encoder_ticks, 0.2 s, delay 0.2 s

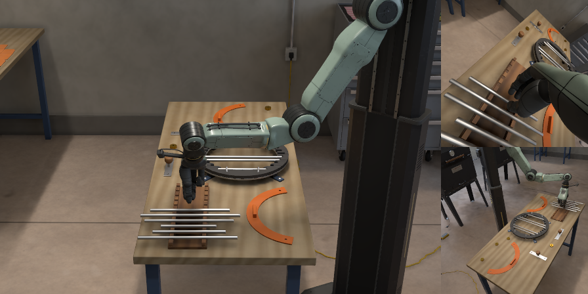R joints 39 27 70 -24 -102 101, 472 -407 79, 18 13 -98, -78 -58 -22, 15, tips 19 39 148, 31 74 150, 8 73 150, -13 49 80. Torso joints 803. Base. Camera 1795 725 1140, -71 -54 -45, -60 80 0
2487,2350,2839,1773,892,3199,15,19,39,148,31,74,150,8,73,150,-13,49,80,803,0,0,2048

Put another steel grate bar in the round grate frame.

2485,2351,2825,1768,905,3200,15,19,40,148,31,74,150,8,73,150,-13,49,80,803,0,0,2048
